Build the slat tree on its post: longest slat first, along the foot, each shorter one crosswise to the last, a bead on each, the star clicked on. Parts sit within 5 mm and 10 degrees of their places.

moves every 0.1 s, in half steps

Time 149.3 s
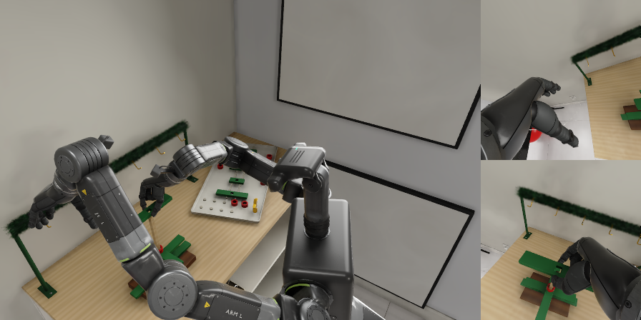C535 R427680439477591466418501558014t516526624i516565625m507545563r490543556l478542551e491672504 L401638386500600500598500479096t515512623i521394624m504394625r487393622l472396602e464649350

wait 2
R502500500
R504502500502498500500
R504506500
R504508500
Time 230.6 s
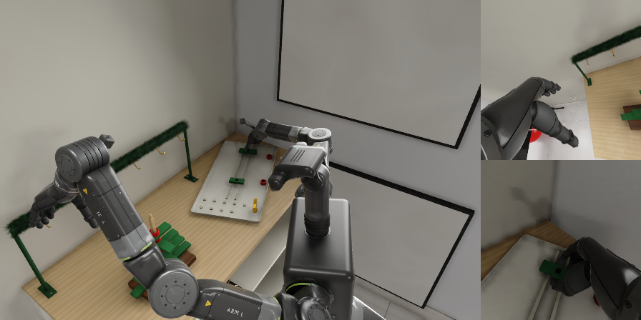C535 R506742623458590509522500598021t516521624i515573626m506543574r490541566l478538559e578686540 L401638387500600500598500479096t515512623i521394624m504394625r487393622l472396602e464649350

hold
hold
hold
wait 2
R498496496
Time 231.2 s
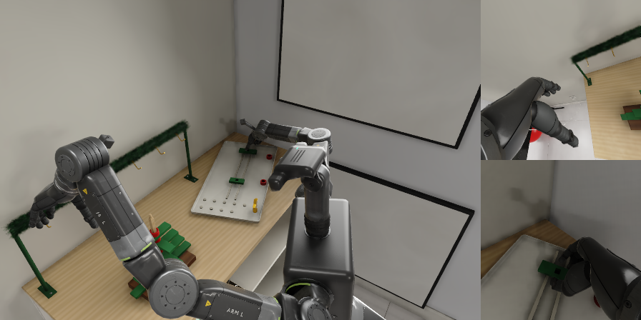C535 R506743623458590510522500597021t516521624i515573626m506543574r490541566l478538559e578686540 L401637387500600500598500479096t515512623i521394624m504394625r487393622l472396602e464649350

hold
hold
hold
R503506506500502500500
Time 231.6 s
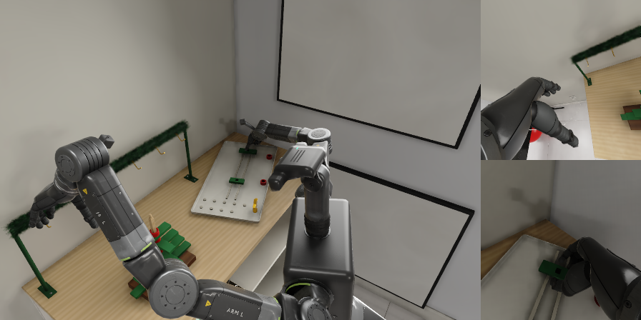C535 R506742623458590510522500597021t516521624i515573626m506543574r490541566l478538559e578686540 L401637386500600500598500479096t515512623i521394624m504394625r487393622l472396602e464649350

R505518514
R505530513
R504534504
R504530498
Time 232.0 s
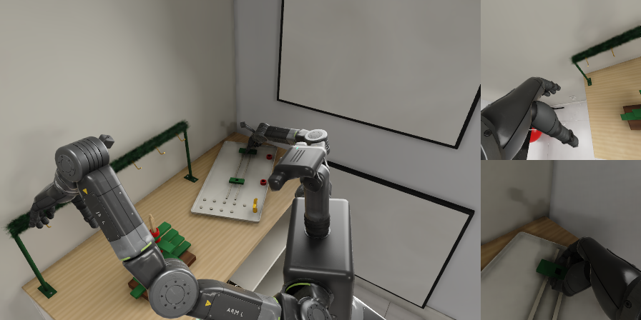C535 R506749625459590510523500597021t516521624i515573626m506543574r490541566l478538559e576688541 L401638387500600500598500479096t515512623i521394624m504394625r487393622l472396602e464649350

R502520498
R500510498
hold
hold
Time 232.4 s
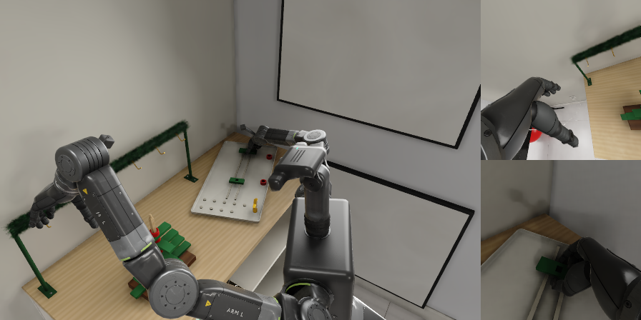C535 R506751625459590510523500597021t516521624i515573626m506543574r490541566l478538559e575689541 L401637387500600500598500479096t515512623i521394624m504394625r487393622l472396602e464649350

Rt500502500i500496499
Rt500504500i500494499
Ri500495500
Rt499504500
Rt499503500i499496500
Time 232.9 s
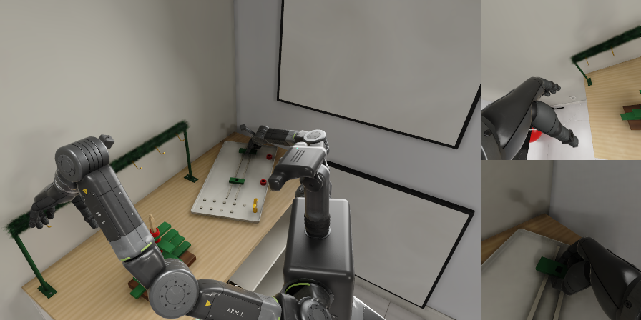C535 R506751625459590510523500597016t516524624i515568625m506543574r490541566l478538559e575689541 L401637386500600500598500479096t515512623i521394624m504394625r487393622l472396602e464649350

Rt500499500i500499500
Rt501507499i501491498m500501499r500500499
Rt502515496i503484495m500500497r500500497l501501498
Rt502521494i503480493l501501497
